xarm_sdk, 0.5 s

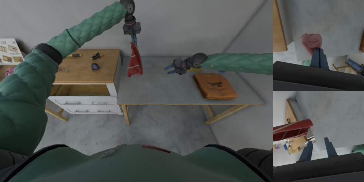R 683 -241 1087, 40 59 -70, -24 -67 -70, 36. L 840 8 1224, 10 -19 -98, -25 -95 16, 2. Base. Head 0 53. Camera 139 -4 1553, 60 0 -80, 0 -100 0
right.set_servo_cartesian([682.6, -240.9, 1086.6, -134.7, -7.4, -27.0])
right.set_gripper_position(277)
left.set_servo_cartesian([840.2, 7.8, 1224.5, 170.5, -8.6, -13.5])
left.set_gripper_position(14)
base.move(0.0, 0.0, 0.0)
head.move(0.0, 52.7)

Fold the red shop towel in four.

right.set_servo_cartesian([682.5, -240.8, 1086.8, -134.7, -7.5, -27.0])
left.set_servo_cartesian([859.7, 12.3, 1251.2, 174.9, -5.3, 0.2])
left.set_gripper_position(0)
head.move(-0.1, 52.6)
